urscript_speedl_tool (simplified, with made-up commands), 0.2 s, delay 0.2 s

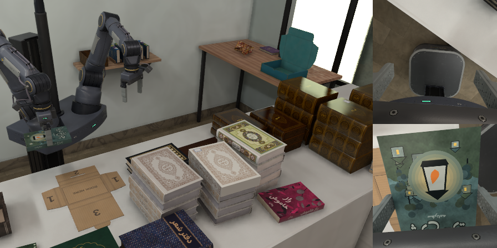R -517 741 1167, 0 100 0, -48 0 88, 110. L -217 683 1464, 0 100 0, -45 0 -89, 110. Base. Camera 1717, 3 49 87, 100 -5 0

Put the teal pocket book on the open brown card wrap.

right: speedl(in_tool([0.000, 0.000, 0.000, 0.00, 0.00, 0.00]), a=5)
right: rq_move(23)
left: speedl(in_tool([0.000, 0.000, 0.000, 0.00, 0.00, 0.00]), a=5)
left: rq_move(0)
set_base([0.000, 0.000, 0.00])
